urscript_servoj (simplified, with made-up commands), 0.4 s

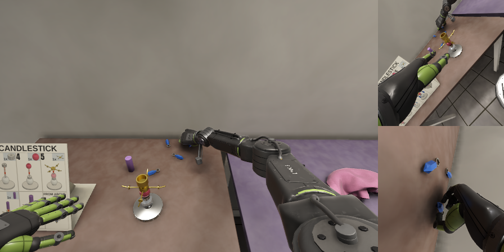R joints 58 46 -75 47 68 -16 -41, 670 -482 6, 39 -52 -76, 80 60 0, 16, tips 17 25 107, 17 68 108, 6 44 74, -10 40 66, -21 39 59. L joints 121 51 -125 129 -98 35 -154, 392 104 207, 1 0 -100, -58 82 -1, 47, tips 69 -88 87, 34 -144 96, 6 -155 100, -23 -148 93, -49 -123 83. Torso joints 458. Base. Camera 95 -53 624, 66 -48 -58, -59 -81 0
right: servoj([1.0105, 0.7945, -1.3093, 0.8142, 1.1783, -0.2845, -0.7160])
right: rq_move(213)
right: set_thumb([0.017, 0.025, 0.107])
right: set_index([0.017, 0.068, 0.108])
right: set_middle([0.006, 0.044, 0.074])
right: set_ring([-0.010, 0.040, 0.066])
right: set_little([-0.021, 0.039, 0.059])
left: servoj([2.1114, 0.8895, -2.1794, 2.2509, -1.7091, 0.6184, -2.6798])
left: rq_move(130)
left: set_thumb([0.069, -0.088, 0.087])
left: set_index([0.034, -0.144, 0.096])
left: set_middle([0.006, -0.155, 0.100])
left: set_ring([-0.023, -0.148, 0.093])
left: set_little([-0.049, -0.123, 0.083])
set_torso([0.458])
set_base([0.000, 0.000, 0.0000])

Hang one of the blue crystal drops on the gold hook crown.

right: servoj([1.0048, 0.7793, -1.3116, 0.7851, 1.2115, -0.2688, -0.7525])
right: set_index([0.017, 0.069, 0.108])
right: set_middle([0.006, 0.044, 0.075])
right: set_ring([-0.010, 0.040, 0.067])
left: servoj([2.1108, 0.8879, -2.1788, 2.2486, -1.7072, 0.6181, -2.6813])
left: set_index([0.034, -0.146, 0.094])
left: set_middle([0.006, -0.157, 0.097])
left: set_little([-0.049, -0.123, 0.082])
set_base([0.000, 0.000, -0.0002])
